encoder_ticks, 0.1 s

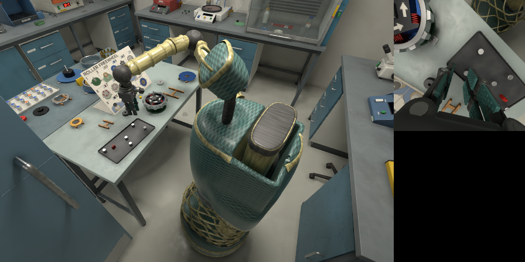R joints 117 24 82 111 -66 -85 51, 598 70 116, 0 0 -100, -53 85 0, 28. Torso joints 464. Base. Camera -163 536 837, 38 -56 -74, -82 -57 2
3379,2324,2976,3306,1296,1085,2633,28,464,0,0,2048

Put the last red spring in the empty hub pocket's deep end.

3379,2258,2977,3269,1299,1106,2716,28,465,0,0,2048
